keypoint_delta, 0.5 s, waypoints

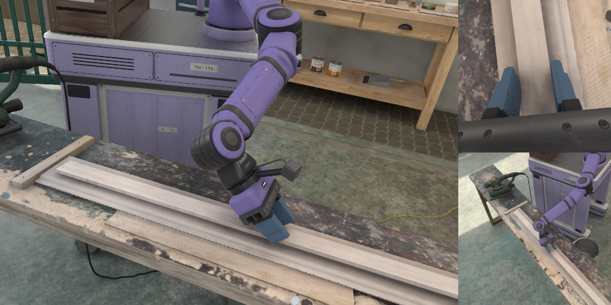R 138 462 538, 67 70 -25, -35 1 -94, 38. Camera 1285, 5 50 86, 100 -9 0

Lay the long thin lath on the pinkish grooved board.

R499505500497500492504499510
